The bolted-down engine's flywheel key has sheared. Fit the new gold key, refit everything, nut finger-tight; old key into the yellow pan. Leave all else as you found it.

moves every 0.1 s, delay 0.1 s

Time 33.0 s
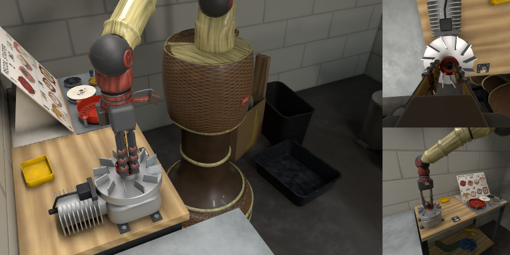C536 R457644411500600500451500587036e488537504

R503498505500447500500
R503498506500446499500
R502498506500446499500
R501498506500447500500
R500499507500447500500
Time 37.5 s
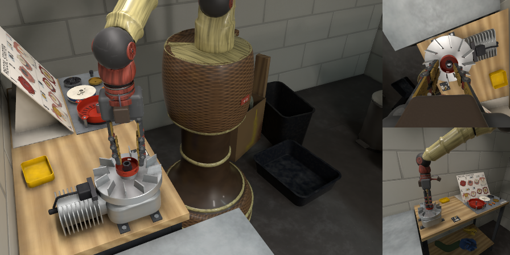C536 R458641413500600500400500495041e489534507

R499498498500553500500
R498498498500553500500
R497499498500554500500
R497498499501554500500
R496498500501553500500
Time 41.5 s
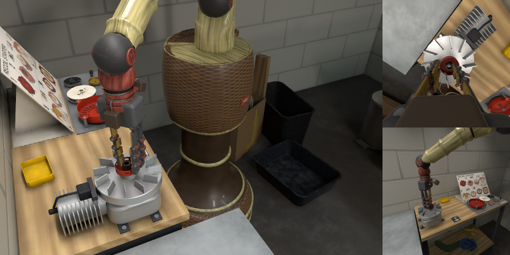C536 R458643412500600500403500526036e489536505

R500498507500447500500
R499498506500446500500
R498498506500446500500
R497498506500447500500
R497499505500447500500
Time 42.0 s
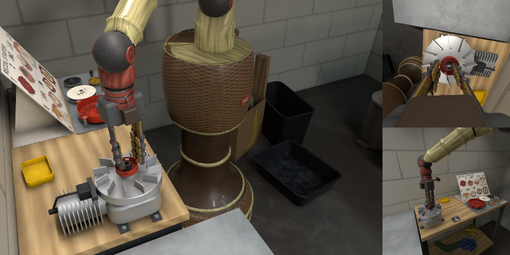C536 R458643414501600499427500432036e489534507

R496499505500446500500
R496498504500446500500
R495498503500447500500
R495498502500447501500
R495498501499446501500
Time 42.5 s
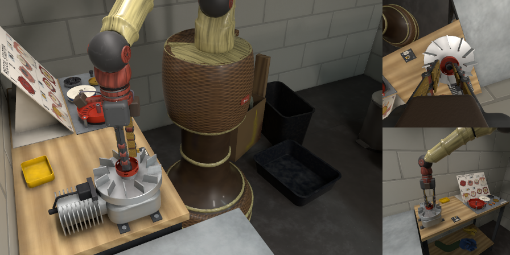C536 R456643415501600500518500402036e488534507

R496499500499446500500
R496499499499447500500
R497499500500461500500
R498499501500482500500
hold
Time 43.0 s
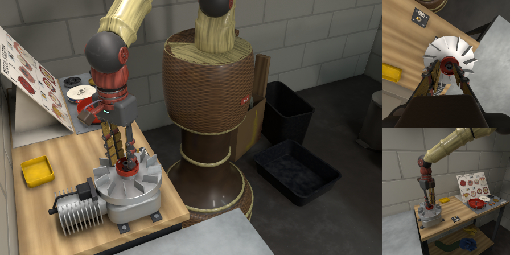C536 R454643414500600500586500449036e487536506

Re499500496
hold
hold
R499499502500500500510
R499499502500500500505
hold
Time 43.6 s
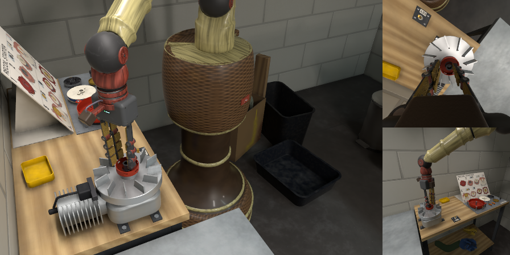C536 R454643414500600500587500450036e487535506

hold
hold
R501495501
R501492501
R501491502500514500500
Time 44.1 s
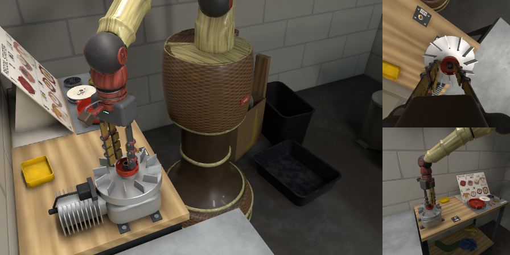C536 R454643414500600500587500450041e487535506

R502492503500536500500
R503495504500550501500
R503497503500553501500
R504498502500553500500
R504498501500553500500
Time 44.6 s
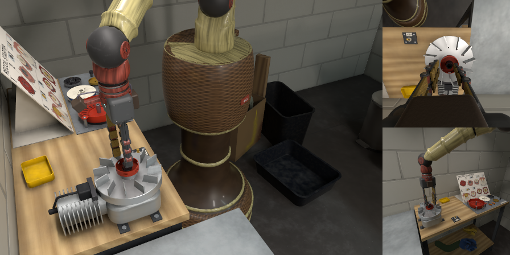C536 R455641415500600500539500408041e488533507

R503499501500554501500
R502498500501554501500
R502498500501553500500
R502498499500553500500
R501499499500553500500
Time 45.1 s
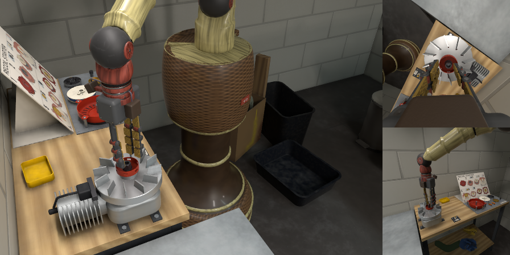C536 R457641414500600500443500418041e489534507

R500498499500554500500
R500498499500554501500
R499498499500553501500
R499498500500553500500
R498498501500553500500
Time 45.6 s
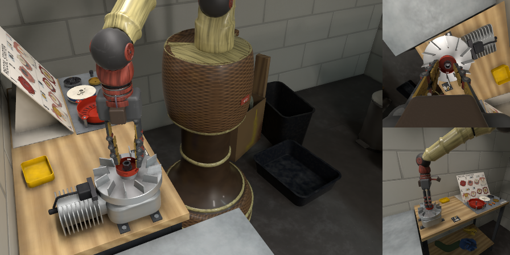C536 R457641412500600500400500505041e489534506

R498498501500553500500
R499499501500554500500
R499499501500554500500
R499499502501553501500
R499498502501553501500
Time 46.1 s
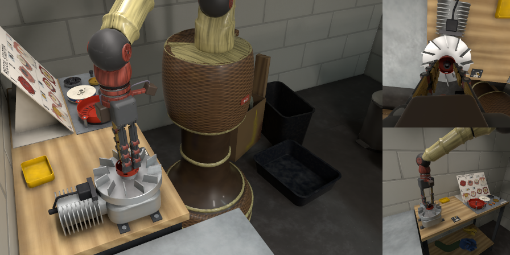C536 R456641412500600500451500587041e488535506

R499498502500553500500
R499498503500553500500
R500498503500554500500
R500498502500554501500
R500498502500553501500
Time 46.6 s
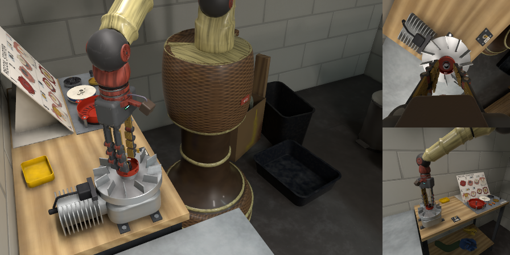C536 R456641412501600500547499588041e488535506

R501500502500539500500
R501502502500518500500
R500502502
hold
hold
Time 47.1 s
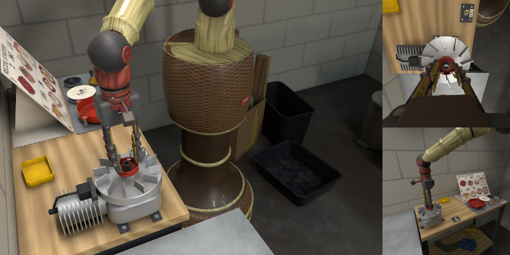C536 R456642413500600500587500549041e488535506

R500499501500500500468
hold
hold
hold
hold
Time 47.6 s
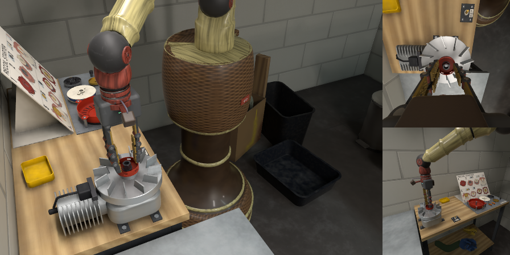C536 R456642413500600500587500549041e488536506

R500499502
hold
hold
hold
hold
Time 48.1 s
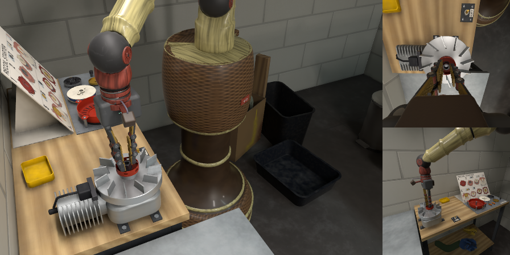C536 R456643413500600500587500549019e488536506

hold
hold
R500498502500494500500
R500498502499475500500
R500498502499456500500
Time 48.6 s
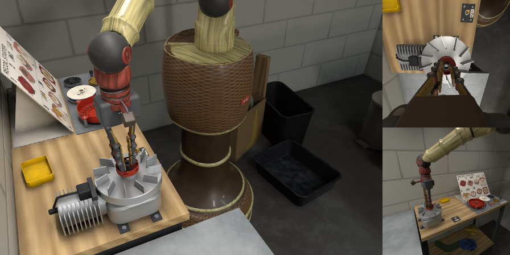C536 R456643413500600500585500552018e488535506

R500498502500448499500
R500498502500447499500
R500498502499447499500
R500498502500446499500
R500498502500446499500
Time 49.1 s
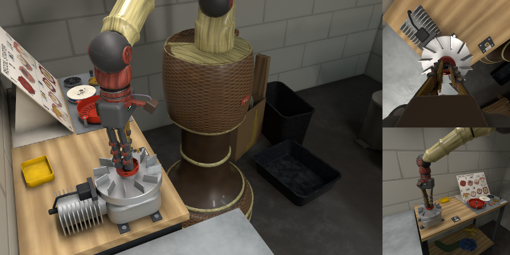C536 R456643412500600500510500599018e488535506

R500498502500447499500
R500498502500447499500
R500498502500446499500
R500498502499446499500
R500498502499447499500
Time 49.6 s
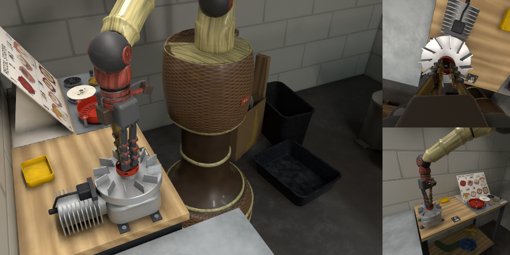C536 R456643412500600500421500561018e488535506

R500498502500447499500
R500498502500446499500
R500498502500446499500
R500498502500447499500
R500498502499447499500
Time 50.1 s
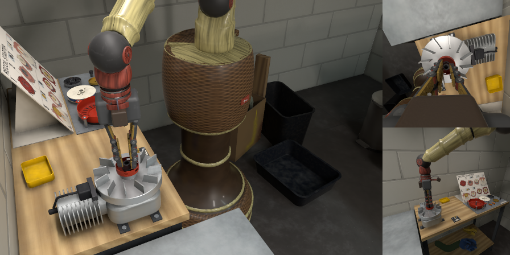C536 R456643412500600500406500466018e488535506

R500498502500446499500
R500498502500446499500
R500498502500447499500
R500498502500447499500
R500498502499446500500
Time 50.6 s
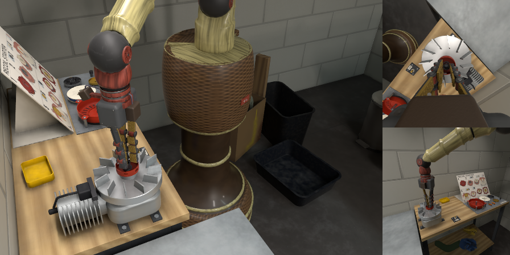C536 R456642413500600500478500402018e488535506

R500498502499446500500
R500498502500447499500
R500498502500447499500
R500498502499451499500
R500498502499471499500
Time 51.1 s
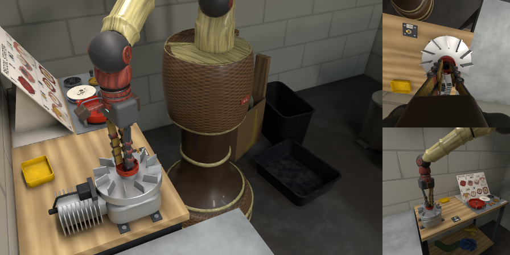C536 R456642413500600500571500429018e488535506

R500498502500490499500
hold
hold
R500498502500501500510
R500498502500501500508
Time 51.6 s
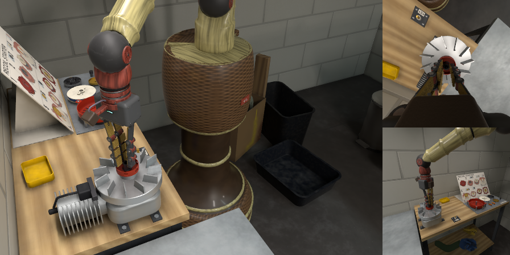C536 R456642413500600500587500450018e488535506

hold
hold
hold
hold
R500498501499505500500
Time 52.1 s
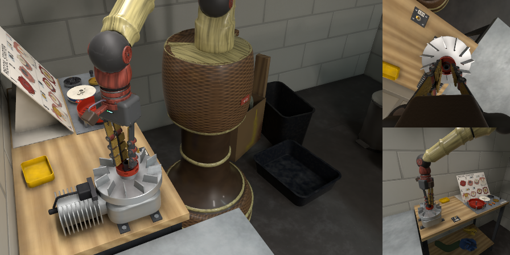C536 R456642413500600500586500450026e488535506

R500497501500524500500
R500496502500543500500
R500497501500552500500
R500498502500554500500
R500498502500554501500
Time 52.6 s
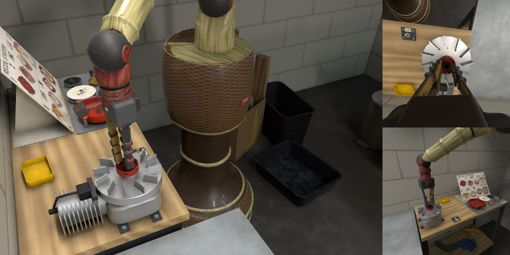C536 R456642413501600500548500412026e488535506

R500498501501553501500
R500498501501553500500
R499499501500553500500
R499498502500554501500
R500498503500554501500
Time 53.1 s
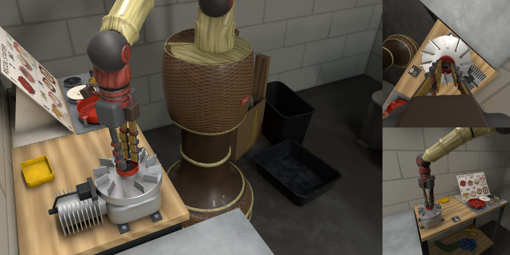C536 R456642412500600500451500413026e488536506

R501498502500553500500
R500498501500553500500
R500498501500554500500
R500498502500554500500
R500498502501553500500
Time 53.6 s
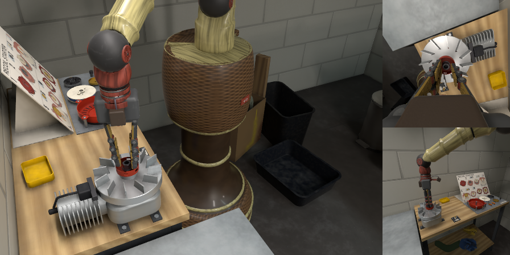C536 R456642412500600500400500495026e488535506

R500498502501553500500
R500498501500553501500
R500498502500553501500
R500498502500554500500
R500498502500554500500
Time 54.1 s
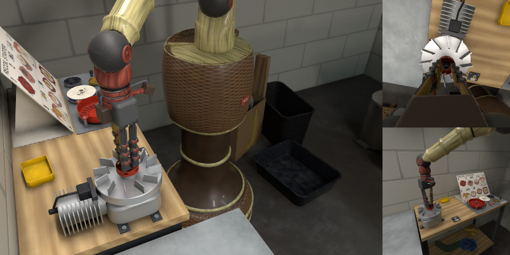C536 R456642413500600500442500581026e488535506

R500498501500553500500
R500498501500553500500
R500498502500554501500
R500498502500554501500
R500499502500553500500
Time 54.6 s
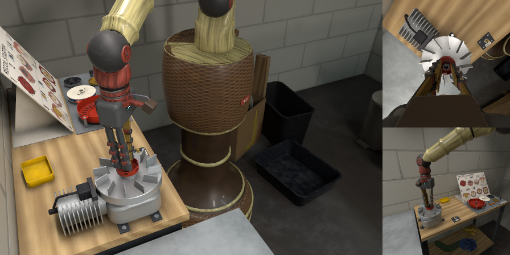C536 R456642413500600500538500592026e488535506

R500500502500548500500
R500500502500529500500
hold
R500499502500501500500
hold
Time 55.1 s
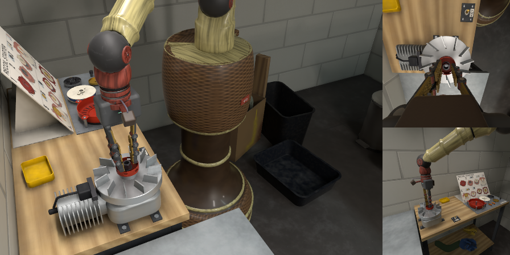C536 R456643413500600500587500550026e488535506

R500499501500500500483
hold
hold
hold
R500498502
hold
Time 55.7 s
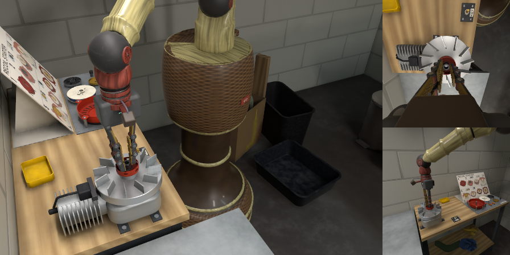C536 R456643412500600500587500550019e488536506

hold
hold
R500498502500495500500
R500498502500475500500
R500498502500456500500
